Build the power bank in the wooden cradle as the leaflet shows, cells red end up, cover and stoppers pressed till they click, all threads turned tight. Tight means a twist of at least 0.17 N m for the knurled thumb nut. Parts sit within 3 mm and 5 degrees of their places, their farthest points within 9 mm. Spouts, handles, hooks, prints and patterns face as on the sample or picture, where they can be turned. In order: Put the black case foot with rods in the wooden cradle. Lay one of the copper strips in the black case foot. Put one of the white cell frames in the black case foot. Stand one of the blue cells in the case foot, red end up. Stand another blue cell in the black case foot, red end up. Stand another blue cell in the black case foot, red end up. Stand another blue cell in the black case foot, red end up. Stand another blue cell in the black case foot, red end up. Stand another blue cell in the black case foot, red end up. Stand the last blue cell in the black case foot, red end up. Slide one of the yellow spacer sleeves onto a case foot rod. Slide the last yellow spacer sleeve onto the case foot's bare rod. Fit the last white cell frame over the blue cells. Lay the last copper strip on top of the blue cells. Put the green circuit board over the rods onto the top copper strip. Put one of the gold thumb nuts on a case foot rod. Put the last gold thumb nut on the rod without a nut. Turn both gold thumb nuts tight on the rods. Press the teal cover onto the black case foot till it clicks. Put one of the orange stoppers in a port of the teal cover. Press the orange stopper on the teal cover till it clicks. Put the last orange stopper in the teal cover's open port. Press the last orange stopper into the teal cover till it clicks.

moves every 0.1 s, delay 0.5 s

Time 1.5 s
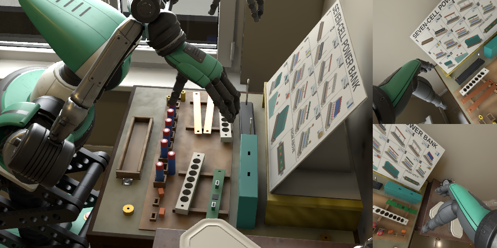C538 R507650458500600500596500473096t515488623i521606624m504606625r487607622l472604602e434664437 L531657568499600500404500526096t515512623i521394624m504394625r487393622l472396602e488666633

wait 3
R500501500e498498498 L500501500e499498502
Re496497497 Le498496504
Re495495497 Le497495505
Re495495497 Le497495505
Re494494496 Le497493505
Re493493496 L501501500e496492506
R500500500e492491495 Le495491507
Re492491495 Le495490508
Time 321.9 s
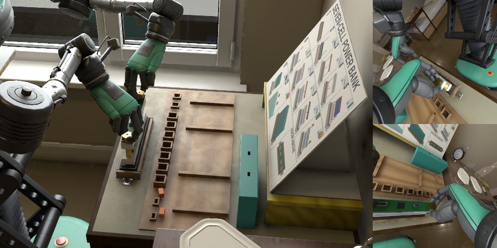C538 R465698495501600498581498441015t514532624i524561625m505562625r490543556l478542551e431634428 L470698540497600497558504581015t517468624i524437625m506439625r489457556l478458551e424667609

R499499500500505501500e503496504 L500500502501505499500
R499499501500505500500 L500500501501505500500e505494498
R500499501500505500500 L501500501501505500500t498478491i498516494
Re502497502 L501500502500504500500
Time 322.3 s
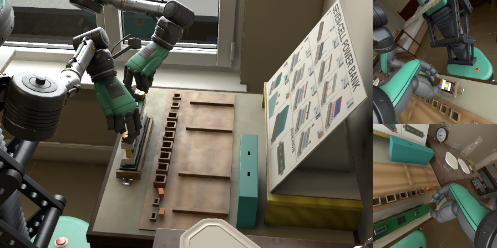C538 R465698495500600499557499418015t514532624i524561625m505563625r490543556l478542551e435634436 L471698540496600498582504557015t517468624i524437625m506439625r490457556l478458551e433661605

L500500502
hold
hold
R499499501500499500500t506519493i497488496m500490496 L500500501501498500500t498482494i497511496m500510496e501495503
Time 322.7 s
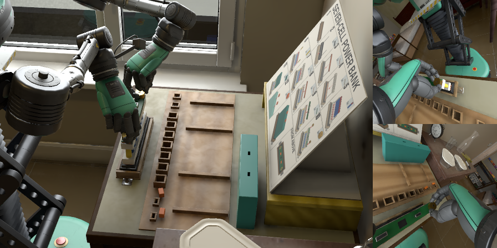C538 R465698495500600498550499413015t514532624i525561625m505562625r490543556l478542551e437633438 L471698540496600498586504551015t517468624i524437625m506439625r490457556l478458551e435658605

R499499501500498500500t502507498i499496499m500496499e501492499 L500500501501497500500t499493498i499504499m500504499e502493505
R500499501500497500500t500499500i500501500m500501500e502489499 L500500501501496500500t500501500i500499500m500499500e501494505
R500500501500495500500t500499500i500501500m500501500e502489499 L500500501501495500500t500501500i500499500e500496506
R499500500500490500500t500498500i500502500m500502500e500490495 L500500501500490500500t500502500i500498500m500498500
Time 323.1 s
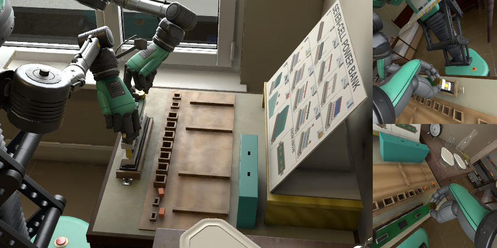C538 R465698495499600498549499413015t514532624i525561625m505562625r490543556l478542551e437632438 L471698540496600498587504549014t517468623i525438625m506438625r490457556l478458551e436658605

R500500500500483500500t500498500i500502500m500502500 L500500501500483500500t500502500i500498500m500498500
R500499500499475500500t500495500i500506500m500505500r500499501l500500501 L499500501500475500500t500505500i500495500m500495500r500501501l500500501
R499499500499468499500t500494500i499507499m501507499r500498504l500498504 L499500501500468500500t499506501i499494500m500494500r500502503l500502504
R499500500499465499500i499505500m501505500r500499504l500499503 L499499500500465500500i499496500r501503505l500501503e475505524
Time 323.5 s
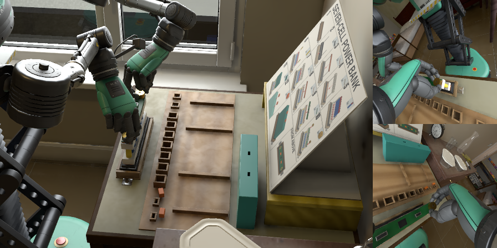C538 R465698496499600498552499415018t514531624i525563626m505564625r490543556l478542551e438630438 L471698540496600499585504553017t517469624i525436625m506437625r490457556l478458551e436656606

R499500500500465499500t501497500i499502500m501501500r500499507l501498505 L499499500500465500500i499498500r500502506l501502505
R499500499500465499500l500500503 L499499500500465500500i499500500m501500500l501500503
R499500499500465499500r500500504l500500503 L499500500500464500500l500500503
R500499499500465499500r500500502l500500502 L498499500500464500500r500500502l500500502
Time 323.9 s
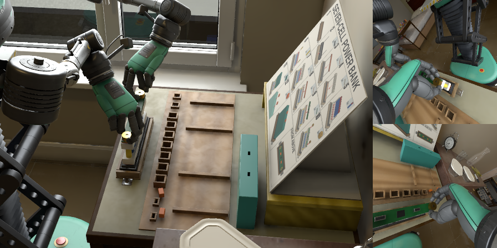C538 R465698496500600497579498438027t514527624i525568625m505569625r490542557l478541552e436624432 L471698540497600498561504579027t516474624i525431625m506432625r490458557l478459552e430657615

R500499499500465500500r500500502e479486475 L498499500500465499500r500500502
R500500498500465501500l501500501 L499500500500465499500r500500502
R500500498500465501500l501500501 L499500499500465500500r500500502l501500501
R501499498500465501500r500499501 L499500499500465501500
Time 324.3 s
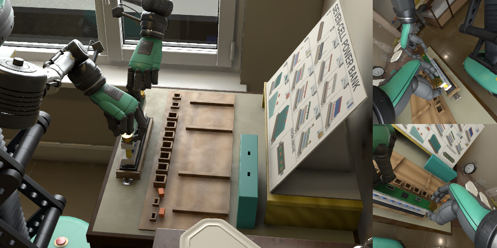C538 R465698496502600497598497479032t515524624i524570625m506570625r490541563l478540557e432620424 L470698540498600497521503598032t516477625i524430625m506429625r490460563l478460556e423657622

R500500498500465501500e487488490 L499500499500464500500
R500500499500465501500l500499501e491490493 L500500500500464500500l500501501
R500499500501465501500e500482502 L500499500500465500500
R501499500501471500500 L500500500500471500500
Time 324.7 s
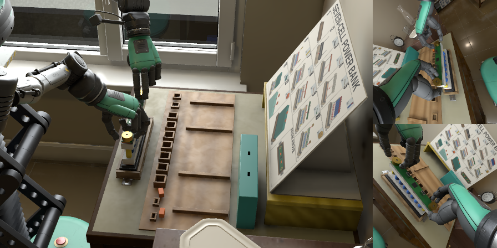C538 R465698495503600498593498536032t515524624i524570625m506570625r490541565l478540558e421614412 L470698540501600498463502593032t516477625i524430625m507430625r490460565l478460558e412655631

R502498500501477500500e509476513 L501500500500477500500
R502500499500480500500e506491508 L500501500501480500500
R502499500500480500500e500513497 L499500499501479500500
R500500500500476500500e495536490 L499500499501476500500
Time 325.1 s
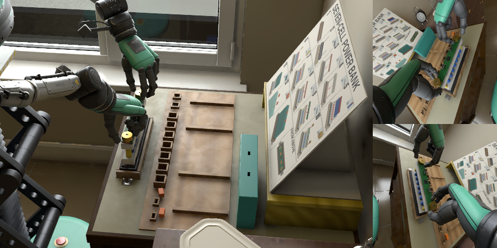C538 R464698495501600499568499573032t515524624i524570625m506570625r490540566l478539559e418610409 L470698540501600498427502568032t516477625i524430625m507430625r490460566l479461559e408657630

R499499499500471500500 L500499499500472500500
R499500499500468500500 L500500499500469501500
R500501501500465501500 L500501499501466501500
R501499501500464501500 L501500499501465501500
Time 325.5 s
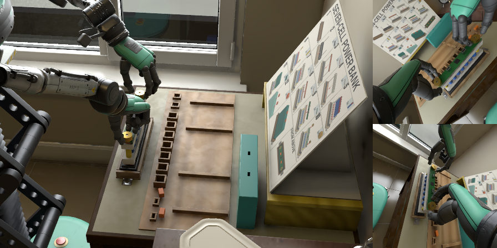C538 R465698495502600501540499592032t515524624i524570625m506570625r490540566l478539560e420602413 L470698540502600499408503539032t516477625i524430625m507430625r490460566l478461560e406664625

R501499501501465501500 L501500499500465502500
R500500501500471500500 L500500499500471502500
R500500500500477500500e514502516 L500499498500478501500e503513468
R500500500500480500500 L501499498500481501500e479522450
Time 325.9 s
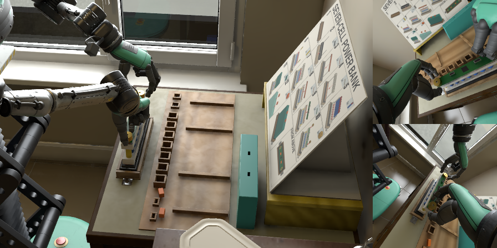C538 R465698495501600501499499600032t515524624i524570625m506570625r490540566l478539560e420615411 L470698540502600499400502498032t516477625i524430625m507430625r490460566l478461560e406673615

R500500500500481500500 L500500500500481501500e465523438
R500499500499481500500 L499501501501481501500e466513441
R500500500499483500500 L499501501501483501500e477505453
R500500501500490500500 L500501501501489501500
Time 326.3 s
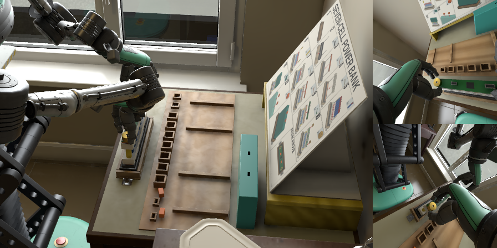C538 R465698495499600502454498589032t515524624i524570625m506570625r490540566l478539560e426621418 L470698539501600500411501454032t516477625i524430625m507430625r490460566l478461560e408680598

hold
hold
hold
R500500500499502500500t500502500i500496500m500497500 L499499500500503500500t499496500i500503500m500503500
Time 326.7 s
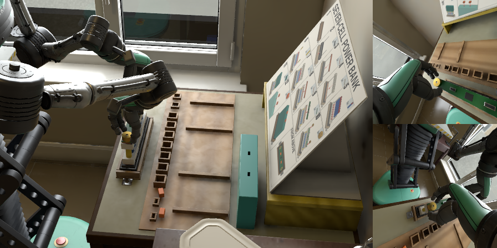C538 R465698495498600501431498573032t515524624i524570625m506570625r490540566l478539560e431621424 L470698539500600499427499431032t516477625i524430625m507430625r490460566l478461560e398688576

R500500500499504500500t500503500i500495500m500496500 L500499500500504500500t499494500i500505500m500505500
R500500500500504500500i500495500m500495500 L500500500500504500500i500505500m500505500
R500499500500504500500t500503501i500494500m500495500 L500500499500504499500t500495500i500505500m500505500
R500499500500504500500t500503501i500494500m500495500 L500500499500504499500t501500500i500505500m500505500
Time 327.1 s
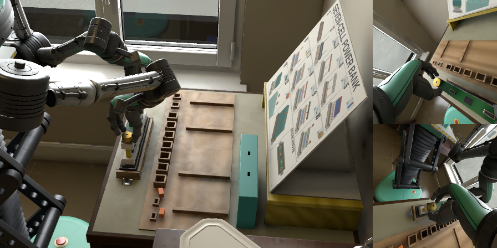C538 R465698495498600501427498569032t515524624i524570625m506570625r490540566l478539560e432622426 L470698539499600500432499427032t516477625i524430625m507430625r490460566l478461560e395688570

R500500500500504500500t500503500i500494500m500495500 L500500500500504500500i500505500m500505500
R500500499500508500500t500505500i499499500m500501500 L500500501500508500500t501495499i500502500m500502499
R500500499500514500500t500505499i499497499m500498499 L500500500500514500500t501483495i499506498m499506497r500499498l501499498
R500500499501521499500t501515496i498492497m499493497r500501498l501501498 L499500500500521499500t502473491i498510496m499509495r500500497
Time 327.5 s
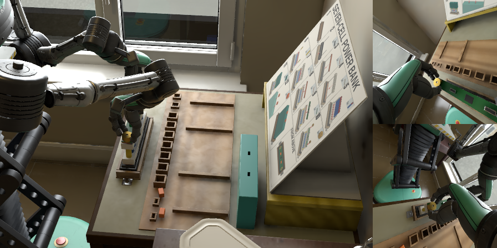C538 R466698495498600501431498572024t515526624i524565626m506566625r490540566l478539560e432622425 L470698539499600500429499430022t515472625i524434625m507435625r490460566l478461560e395688571

R499500500501526499500t503523491i498486495m499487494r500500497e485493481 L499500500500526499500t502472489i498512495m499511495l501499497
R499499500500528500500t504526490i498486495m499486494l501501497 L499500501501528498500t501474490i498514495m500511495r500500497
R500499500500528500500i497486495m500486494r500500497 L500500501500528498500t499475490r500500497l500500498
R500499500500528499500t507523492i497488496m500487495r500500497l501500498 L500500501500528499500t497479492i497513496m500510496l500500498
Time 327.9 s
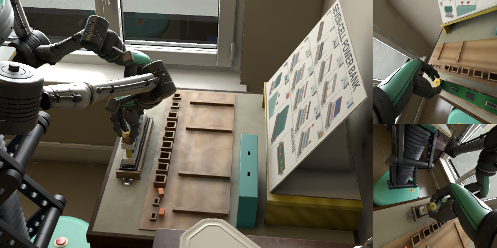C538 R465698495498600500438498579019t515529625i524562626m506564626r490540566l478539560e431622423 L470698539500600500422500438019t516471625i524437626m507438625r490460566l478461560e394688573

R500499500500529499500t509525490i497488495m500486494r500500497l500500498 L500500501500529499500t496482494i497511497m500508497r500500497l500500498
R500499499500529499500m499486494r500500497l500500498e489483490 L500500501500529499500t496480493i497513496m500509497l500499498
R500499499500528500500t510525490i497487495l500500498 L500500501500527500500t496477492i498515495m500510496r500499497l500499498
R500499500500521500500r500501497l500501498 L500500501500520500500t496476490i498516494m500511495r500499497l500499498
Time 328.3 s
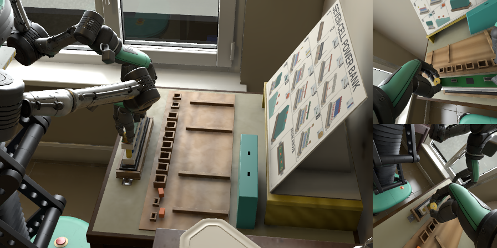C538 R465698495499600501471499596014t511532624i525559625m506562625r490540564l479540557e425619416 L470698539502600501404502470014t518467624i525437625m506438625r490460563l479460556e391689584

R500499500500514500500e496493497 L500500501499514500500t495476490l500499498
R500499500500510500500t510525491r500501498l500501498 L500500501499510500500r500499498l500499498
R500499500500509500500 L500500500500509500500
R500499500500509500500t511525491i496486495r500501498l500501498e498499499 L500500500500509500500
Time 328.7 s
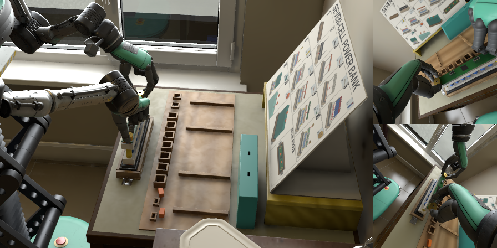C538 R465698495501600501512499599014t511532623i525559625m506563625r490540560l479540555e420615411 L470698540503600500401503512015t519467624i524436626m505439625r490460560l479460554e390686596

R500499500500510500500 L500500501500510500500t494477491i497514495m501511495r499498499
R499500500500516500500e495506496 L500500501500516500500
R499500500499523500500t511525490r500502499 L500500501500523500500
R500499500500522500500 L500500501500521500500
